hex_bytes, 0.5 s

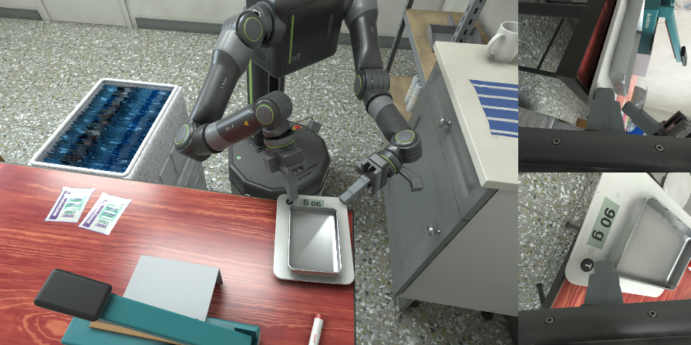R 76 612 451, 23 87 -44, 39 -50 -77, 0. L 206 635 456, -78 30 -55, -25 -95 -17, 0. Camera 665, 0 76 65, 100 1 0

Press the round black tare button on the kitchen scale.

9D4B9E8E197E9F3B0F7328039626067F78017F3A2E
